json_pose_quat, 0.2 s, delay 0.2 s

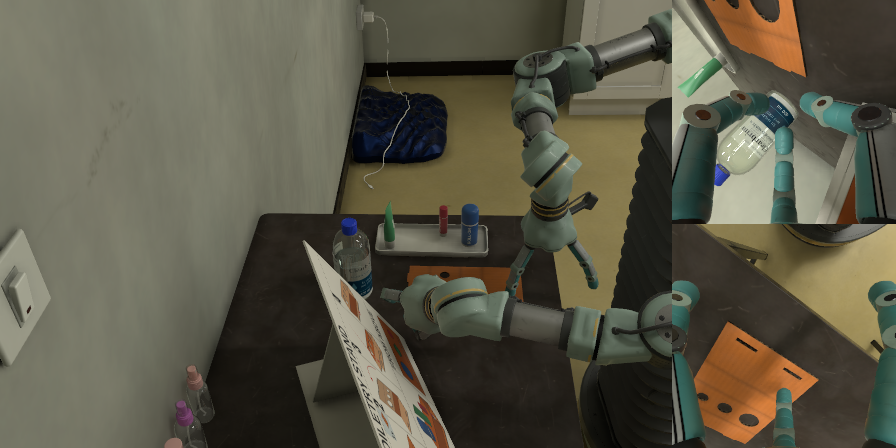R 411 80 50, -8 -13 -99, -2 99 -13, 142, tips 0 -82 147, 71 41 147, -71 41 147. L 665 157 52, 33 -72 -61, -18 59 -79, 31, tips 0 24 147, 20 -11 146, -20 -11 146. Base. Camera 679 1140 978, 8 -79 -60, -100 -4 -8
{"right": {"position": [0.411, 0.080, 0.050], "rotation": [0.042, 0.006, -0.997, 0.067], "gripper": 0.142, "thumb": [0.000, -0.082, 0.147], "index": [0.071, 0.041, 0.147], "middle": [-0.071, 0.041, 0.147]}, "left": {"position": [0.665, 0.157, 0.052], "rotation": [0.112, -0.155, 0.885, -0.425], "gripper": 0.031, "thumb": [0.000, 0.024, 0.147], "index": [0.020, -0.011, 0.146], "middle": [-0.020, -0.011, 0.146]}, "base": [0.000, 0.000, 0.000]}

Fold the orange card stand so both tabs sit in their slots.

{"right": {"position": [0.411, 0.079, 0.043]}, "left": {"position": [0.665, 0.154, 0.044], "index": [0.020, -0.012, 0.146], "middle": [-0.021, -0.012, 0.146]}}
